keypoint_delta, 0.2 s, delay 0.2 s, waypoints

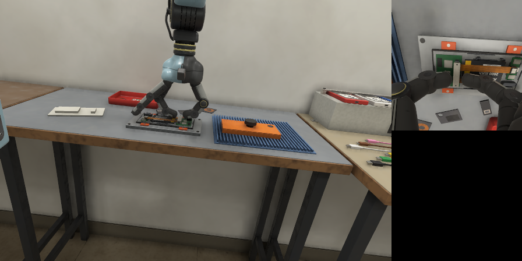R -26 223 656, 1 100 -1, -100 1 5, 15, tips 0 -20 158, 30 124 157, 0 18 160, -30 124 157. Camera 254, 4 37 93, 100 -10 0

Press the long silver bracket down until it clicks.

R483498500501499501501500499t500500500i500500500m500500500r500500500
